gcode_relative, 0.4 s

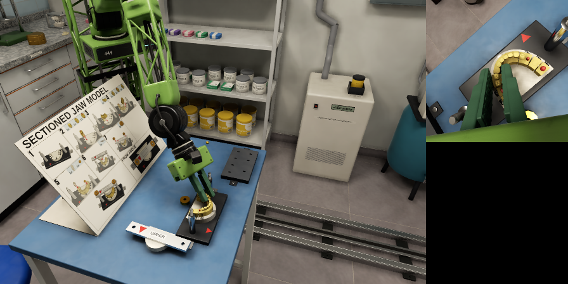R 1106 -153 910, 63 9 -77, 13 -99 -1, 14. Base. Camera 1589 -490 1513, -67 48 -57, 59 81 -1

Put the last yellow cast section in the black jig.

G91 G1 X0.2 Y-0.2 Z-3.6 A0.0 B0.0 C0.0 S0.0
